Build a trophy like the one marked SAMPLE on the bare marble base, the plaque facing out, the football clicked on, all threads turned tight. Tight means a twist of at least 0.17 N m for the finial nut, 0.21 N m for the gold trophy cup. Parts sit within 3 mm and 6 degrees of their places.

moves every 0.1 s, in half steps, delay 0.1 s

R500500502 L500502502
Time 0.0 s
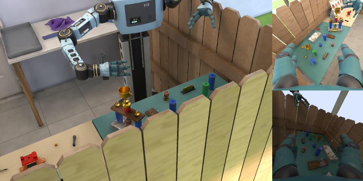C538 R472686531599507515517465408112t519434631i519566631m481566631r481434631e388672592 L576667596471550418412519543112t519566631i519434631m481434631r481566631e590623716

R500498502 L500498502
R500490502e500488500 L500490502e500488500
R500478502e500476500 L500478504e500476500
R500464502e500460500 L500466504e500460500
R500452504e500450500 L500454504e498450500
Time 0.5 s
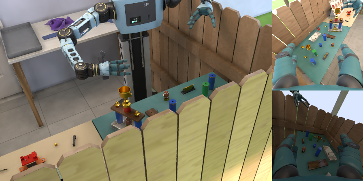C538 R472685530599507515517465408112t519434631i519566631m481566631r481434631e388671592 L576665596471550418412519543112t519566631i519434631m481434631r481566631e590622716

R500440504e498444500 L500440502e496444500
R498438502e498442500 L500438502e496444500
R498442502e500444500 L498442502e498444500
R498446502e500444498 L498446502e500444500
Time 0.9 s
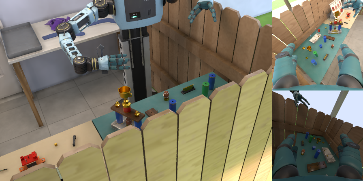C538 R472676531599507515517465408112t519434631i519566631m481566631r481434631e388662592 L576656596471550418412519543112t519566631i519434631m481434631r481566631e590614717

R500446502e502444500 L498446502e500444500
R500444502e502444498 L500446502e500444500
R500446502e502444498 L500448504e500444500
R500446502e500444498 L500448504e500444500
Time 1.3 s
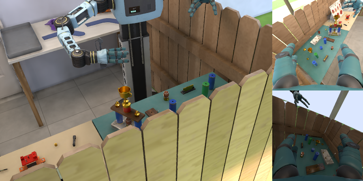C538 R472666531599507515517465408112t519434631i519566631m481566631r481434631e388653592 L576647596471550418412519543112t519566631i519434631m481434631r481566631e590605717

R500446502e500444500 L500446504e500444500
R500444502e500442500 L500444502e500442500
R500444504e500442500 L500444502e500442498
R500446504e500442500 L500446502e500442498
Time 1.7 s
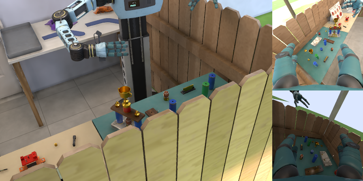C538 R472657531599507515517465408112t519434631i519566631m481566631r481434631e388644592 L576638597471550418412519543112t519566631i519434631m481434631r481566631e590596717

R500448502e500444500 L500448502e500442498
R500446502e502444498 L500448504e500444500
R500444502e502442498 L500446504e498442500
R500444502e500442500 L498446504e500442500
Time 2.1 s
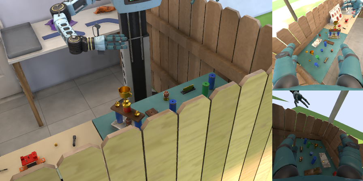C538 R472648531599507515517465408112t519434631i519566631m481566631r481434631e388635592 L576629596471550418412519543112t519566631i519434631m481434631r481566631e590587717

R498446504e500442500 L498446502e500442498
R498450502e500444500 L498450502e502444498
R500460502e502448498 L500458502e504446496
R500470502e502460498 L500472504e502458498
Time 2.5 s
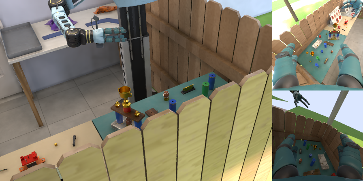C538 R472639531599507515517465408112t519434631i519566631m481566631r481434631e388626592 L576620596471550418412519543112t519566631i519434631m481434631r481566631e590577717

hold
hold
L500498502
hold
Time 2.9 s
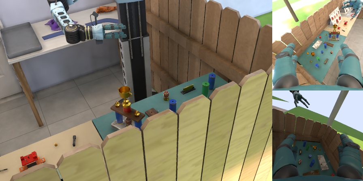C538 R472635531599507515517465408112t519434631i519566631m481566631r481434631e388621592 L576616597471550418412519543112t519566631i519434631m481434631r481566631e590572716

hold
hold
hold
B505498498
B514494495
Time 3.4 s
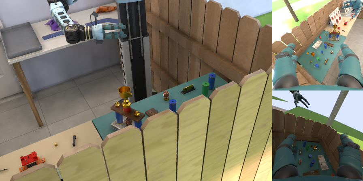C538 R472635531599507515517465408112t519434631i519566631m481566631r481434631e388621592 L576616596471550418412519543112t519566631i519434631m481434631r481566631e590572716

B523489492
B531485489
B539482486
B545479483
